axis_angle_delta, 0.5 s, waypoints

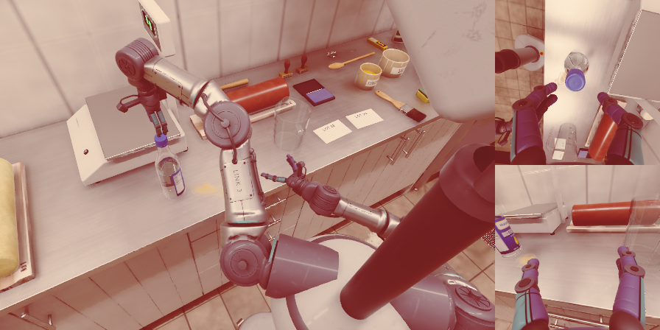R 350 188 108, 55 82 -18, 83 -56 0, 83, tips 0 -50 96, 8 49 97, -8 49 97. L 248 478 272, 0 -1 -100, 63 78 -1, 45, tips 0 28 96, 8 -28 97, -8 -28 97. Camera -197 140 759, 62 15 -77, 28 -96 4

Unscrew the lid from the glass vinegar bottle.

right position: 0.0 0.0 0.0; rotation: -0.48 0.26 0.84 0.2; thumb: 0.0 0.0 0.0; index: 0.0 0.0 0.0; middle: 0.0 0.0 0.0
left position: -0.1 -0.1 -1.4; rotation: 0.00 -0.01 -1.00 35.5; gripper: 4.5; thumb: 0.0 0.1 0.0; index: 0.0 -0.1 0.0; middle: 0.0 -0.1 0.0
